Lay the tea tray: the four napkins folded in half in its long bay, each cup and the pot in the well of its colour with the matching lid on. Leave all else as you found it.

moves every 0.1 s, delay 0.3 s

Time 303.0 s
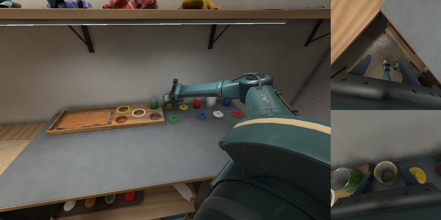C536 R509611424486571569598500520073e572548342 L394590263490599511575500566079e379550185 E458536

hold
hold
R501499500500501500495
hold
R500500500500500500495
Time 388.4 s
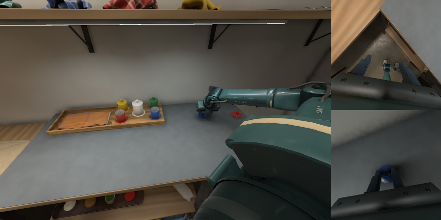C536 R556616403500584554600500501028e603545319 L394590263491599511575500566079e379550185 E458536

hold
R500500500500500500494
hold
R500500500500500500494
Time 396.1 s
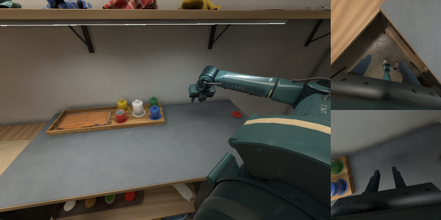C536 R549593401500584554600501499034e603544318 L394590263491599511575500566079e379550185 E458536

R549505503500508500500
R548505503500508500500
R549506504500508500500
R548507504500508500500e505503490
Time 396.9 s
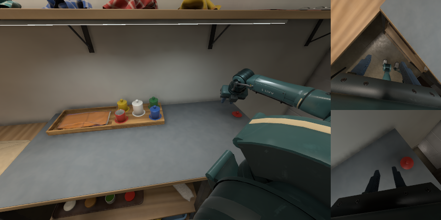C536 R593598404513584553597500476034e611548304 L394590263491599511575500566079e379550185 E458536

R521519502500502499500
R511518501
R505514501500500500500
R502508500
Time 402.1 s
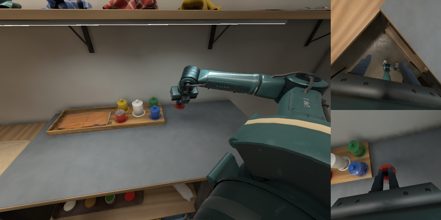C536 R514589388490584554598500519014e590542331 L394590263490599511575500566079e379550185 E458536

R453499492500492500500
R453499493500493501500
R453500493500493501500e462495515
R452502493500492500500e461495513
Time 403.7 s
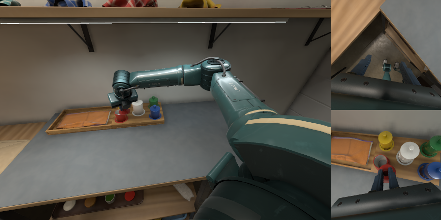C536 R450591380472584547586500551014e541538348 L394589263490599511575500566079e379550185 E458536

R485502512500500499500
R482503515
R484504513
R488504510
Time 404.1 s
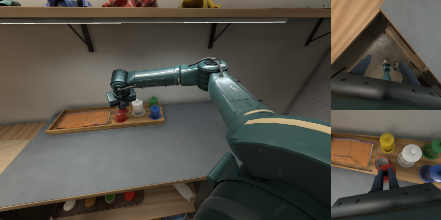C536 R446591383472584547586500551014e536538348 L394589263490599511575500566079e379550185 E458536

R492505507500501500500
R495506504
R498504501
hold
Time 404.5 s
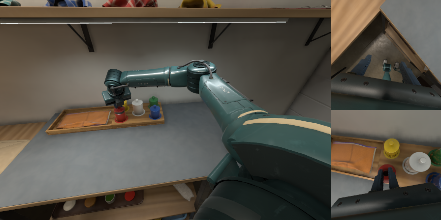C536 R441593388473584547586500550014e529540347 L394589263490599511575500566079e379550185 E458536

hold
hold
R500502500
R501504500
R501505500
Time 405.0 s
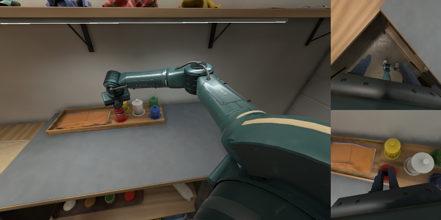C536 R440595388473584547587500550014e529540347 L394589263490599511575500566079e379550185 E458536

R500504500
R500504500
R500505500
R500505500
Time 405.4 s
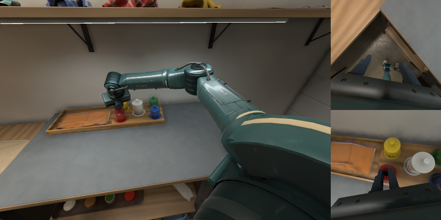C536 R440596388473584547587500550014e529541347 L394589263490599511575500566079e379550185 E458536

R500504500
R501503500
hold
R500503500
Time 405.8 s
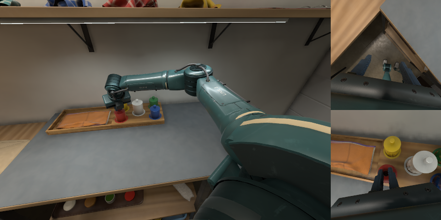C536 R440598388473584547587500550014e529542347 L394589263490599511575500566079e379550185 E458536

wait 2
R500502500
R500501500500500500514
R500500500
hold
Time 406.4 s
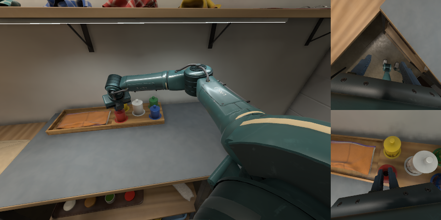C536 R440598388473584547587500550014e529542347 L394589263490599511575500566079e379550185 E458536

hold
hold
hold
R500490500
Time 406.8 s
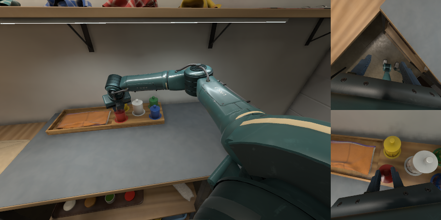C536 R440598388473584547587500550028e529542347 L394589263490599511575500566079e379550185 E458536

R501480498500500500506
R508475490500501500500
R516476480500503500512e516485502
R522483472500505500500e521485501
R526491466500505500509
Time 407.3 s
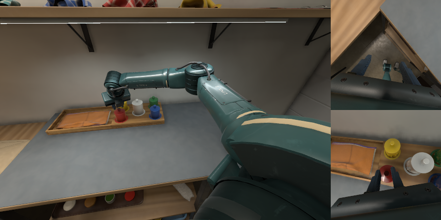C536 R441592387473584547587500550034e531539347 L394589263491599511575500566079e379550185 E458536

R528497463499506499500
R528496463499506500510
R528498463500506500500
R527499464500506499506
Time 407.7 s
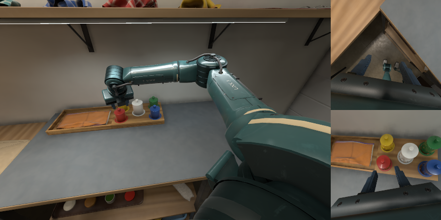C536 R450586376475584549589500545052e539535348 L394589262491599511575500566079e379550185 E458536

R523500469500505499500
R518500476500504500503
R513500483499503500500
R509500488499502499500
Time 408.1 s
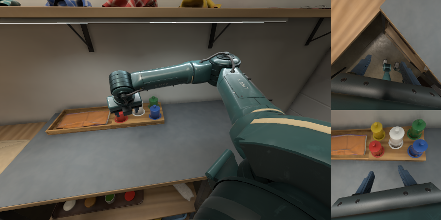C536 R463585358481584551593500536067e548534348 L394589263491599511575500566079e379550185 E458536

R505501493e500496500
R502501498500501500500
hold
R500501500
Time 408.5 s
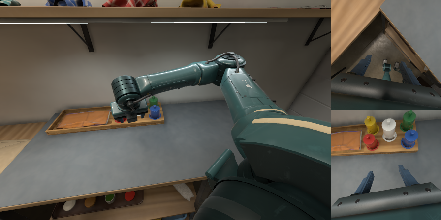C536 R468585351483584551595500533070e549534347 L394589263491599511575500566079e379550185 E458536

R501500500
R508501502
R517502505
R528504508
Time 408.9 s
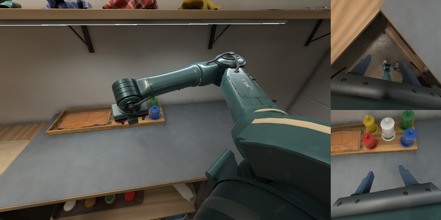C536 R469586351483584552595500532070e549534347 L394590263491599511575500566079e379551185 E458536

R536505509
R540505510
R540505511
R539506511
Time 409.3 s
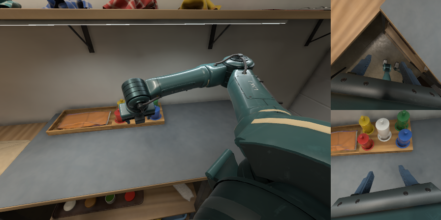C536 R478587353483584552595500532070e563536345 L394590263491599511575500566079e379551185 E458536

R538506510
R533505508
R526504507
R518502506
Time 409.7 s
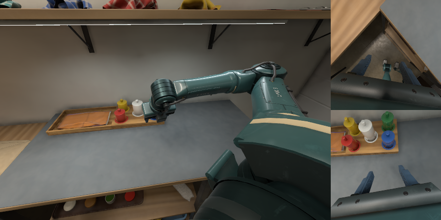C536 R496589358483584552595500532070e582540337 L394590263491599511575500566079e379551185 E458536

R512501503
R507501501
R502500501499500500500
hold
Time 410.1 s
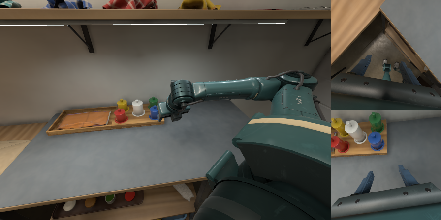C536 R506591361483584552595500532070e592542330 L394590263491599511575500566079e379551185 E458536

R500500500500500500500
hold
R500500500
hold
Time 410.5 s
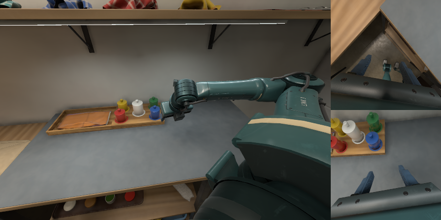C536 R507591361483584551595500532070e592542329 L394590263491599511575500566079e379551185 E458536

hold
hold
hold
hold
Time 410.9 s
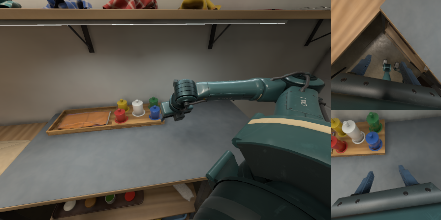C536 R507591361483584551595500532070e592542329 L394590263491599511575500566079e379551185 E458536

hold
hold
hold
hold
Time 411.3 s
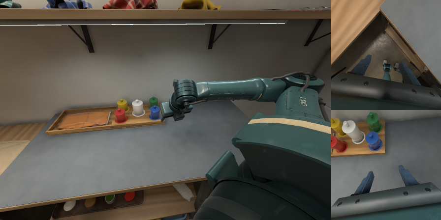C536 R507591361483584551595500532070e592542330 L394590263491599511575500566079e379551185 E458536

done
